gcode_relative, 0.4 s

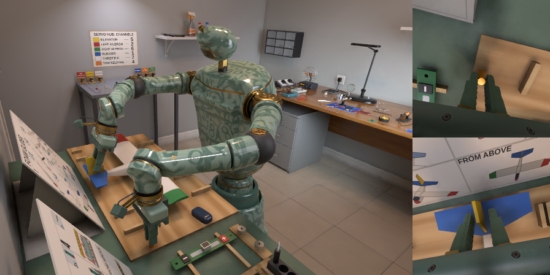R 667 13 91, 34 0 -94, 0 -100 0, 24. L 632 368 39, -1 0 -100, 2 -100 0, 12. Base. Camera 860 898 569, -55 -74 -39, -82 58 4

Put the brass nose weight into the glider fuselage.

T1 G91 G1 X-0.3 Y-0.1 Z19.5
T2 G91 G1 X-4.5 Y-7.4 Z13.3 A0.0 B0.0 C0.0 S0.0
